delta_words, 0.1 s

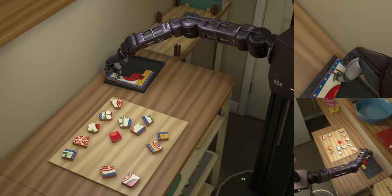R -151 1102 1631, 0 100 0, -94 0 34, 25, tips 12 13 104, 13 63 105, 6 37 53, -9 35 47, -18 35 43. Base. Camera 1138, 0 60 80, 100 -1 0

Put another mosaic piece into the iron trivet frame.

R down 1 close 15t500506500i501494499m500500500r500500500l500500500 B500500500
